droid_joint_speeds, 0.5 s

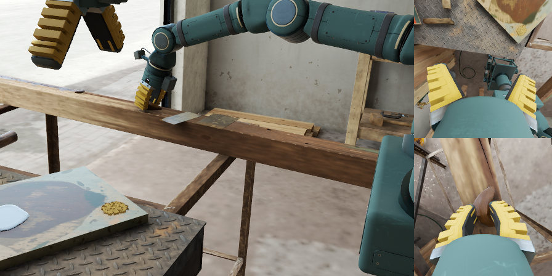R joints 12 74 -2 34 -22 49 7, 801 -333 868, 33 -7 -94, -20 -98 1, 25. L joints 3 18 -7 90 -19 69 -4, 535 339 1131, 0 0 -100, 0 -100 0, 87. Torso joints 106. Camera 177 839 1254, 33 -88 -34, -93 -37 5

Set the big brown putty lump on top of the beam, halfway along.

[0.00, 0.00, 0.00, 0.00, 0.00, 0.00, 0.00, 0.01, 0.00, 0.00, 0.00, 0.00, 0.00, 0.00, 0.00, 0.00, 0.000]
